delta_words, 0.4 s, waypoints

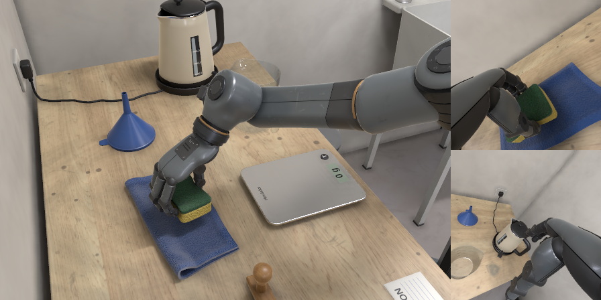R 127 232 993, 0 100 0, -91 0 42, 96, tips 17 -13 122, 29 106 123, 6 107 125, -18 107 121. L -85 593 583, 0 100 0, 84 0 54, 52, tips 17 -9 124, 26 -78 124, 6 -78 124, -15 -75 121. Camera 657, 0 64 77, 100 0 0

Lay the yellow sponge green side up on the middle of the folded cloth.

R right 0 L left 15 down 31 away 3 cw 3 close 15t500495500i500502500m500501500r500502500
